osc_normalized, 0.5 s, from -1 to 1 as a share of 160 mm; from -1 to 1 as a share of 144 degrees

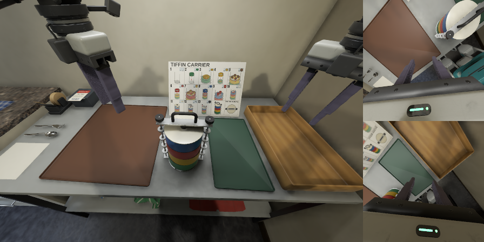R 411 -340 273, 0 0 -100, -80 -60 0, 60. L 429 196 296, 0 0 -100, -56 -83 0, 60. Base. Head 0 45. Camera 152 0 502, 71 0 -71, 0 -100 0

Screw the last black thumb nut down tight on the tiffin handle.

[0.000, 0.000, 0.000, 0.000, 0.000, 0.000, 0.07, 0.006, 0.074, 0.001, -0.002, 0.000, 0.015, 0.06, 0.000, 0.000, 0.000, 0.000, 0.000]
